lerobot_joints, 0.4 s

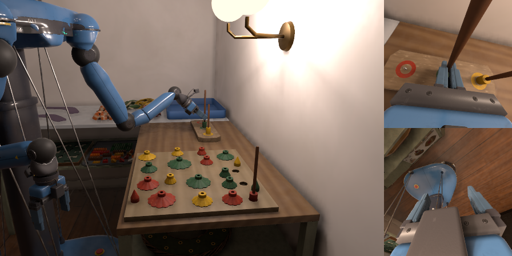R joints 5 -38 143 0 -105 0, 201 -227 763, 0 0 -100, -8 -100 0, 94. L joints 50 20 98 23 -73 154, 529 630 894, 72 28 -64, 37 -93 0, 9. Torso joints 585. Base. Camera 794 -829 1276, -22 93 -29, 97 23 1
{"right_j1.pos": 5.1, "right_j2.pos": -37.9, "right_j3.pos": 143.0, "right_j4.pos": -0.2, "right_j5.pos": -105.2, "right_j6.pos": -0.3, "right_grip.pos": 100, "left_j1.pos": 50.5, "left_j2.pos": 19.9, "left_j3.pos": 98.2, "left_j4.pos": 22.9, "left_j5.pos": -72.9, "left_j6.pos": 153.5, "left_grip.pos": 9, "t1.pos": 584.8, "forward.pos": 0.0, "left.pos": 0.0, "turn_left.pos": 0.0}

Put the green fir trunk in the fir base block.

{"right_j1.pos": 5.2, "right_j2.pos": -38.0, "right_j3.pos": 143.0, "right_j4.pos": -0.2, "right_j5.pos": -105.2, "right_j6.pos": -0.4, "right_grip.pos": 100, "left_j1.pos": 50.4, "left_j2.pos": 19.9, "left_j3.pos": 98.0, "left_j4.pos": 22.6, "left_j5.pos": -73.1, "left_j6.pos": 153.6, "left_grip.pos": 44, "t1.pos": 584.6, "forward.pos": 0.1, "left.pos": -0.1, "turn_left.pos": 0.0}
